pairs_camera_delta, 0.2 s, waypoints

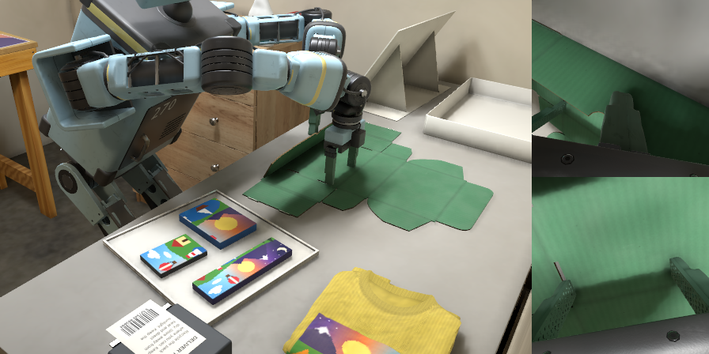R 181 -16 1206, -2 87 49, 59 -38 71, 100. L 123 -120 1300, -12 99 0, 50 6 86, 0. Base. Camera 591, 3 -87 -49

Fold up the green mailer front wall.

R: position x=-1 y=+14 z=+8 rotation rx=+1.0 ry=-0.1 rz=-0.3 grip=+1 | L: position x=+30 y=+0 z=+12 rotation rx=+5.3 ry=+1.0 rz=+4.3 grip=+1 | base forward=+0 left=+0 turn_left=+0.0
